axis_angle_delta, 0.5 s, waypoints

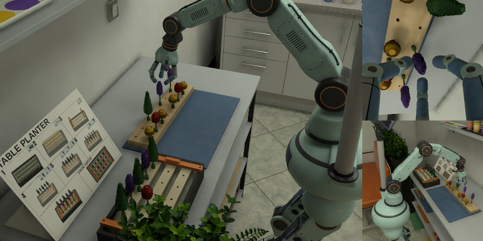R 634 -60 185, 26 -1 -96, 95 -17 26, 34, tips 0 -25 147, 22 12 147, -22 12 147. Base. Camera 80 1215 981, 28 -76 -59, -94 -34 0

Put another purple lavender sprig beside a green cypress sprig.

position: 1.7 -2.8 -0.6; rotation: -0.49 -0.87 -0.01 0.1; gripper: 3.4; thumb: 0.0 0.0 0.0; index: 0.0 0.0 0.0; middle: 0.0 0.0 0.0
base: 0.0 0.0 0.0
